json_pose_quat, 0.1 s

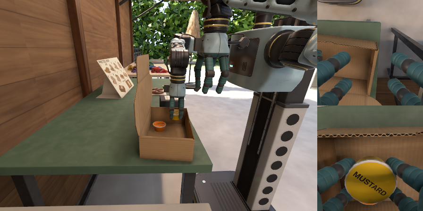R 405 88 867, 0 -1 -100, 14 99 -1, 34, tips 19 -24 130, 19 26 131, -19 26 131, -19 -25 131. L 351 263 1027, 0 0 -100, 0 100 0, 46, tips 19 32 131, 19 -31 131, -19 -31 131, -19 31 131. Base. Camera 513 674 1122, -6 -94 -35, -100 6 1
{"right": {"position": [0.405, 0.088, 0.867], "rotation": [0.000, -0.071, -0.997, 0.003], "gripper": 0.034, "thumb": [0.019, -0.024, 0.130], "index": [0.019, 0.026, 0.131], "middle": [-0.019, 0.026, 0.131], "ring": [-0.019, -0.025, 0.131]}, "left": {"position": [0.351, 0.263, 1.027], "rotation": [0.000, 0.000, -1.000, 0.000], "gripper": 0.046, "thumb": [0.019, 0.032, 0.131], "index": [0.019, -0.031, 0.131], "middle": [-0.019, -0.031, 0.131], "ring": [-0.019, 0.031, 0.131]}, "base": [0.000, 0.000, 0.000]}

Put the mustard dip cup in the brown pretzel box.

{"right": {"position": [0.404, 0.088, 0.825], "rotation": [-0.001, -0.071, -0.997, 0.002], "gripper": 0.019, "thumb": [0.018, -0.016, 0.128], "index": [0.019, 0.014, 0.127], "middle": [-0.019, 0.013, 0.127], "ring": [-0.019, -0.012, 0.128]}}
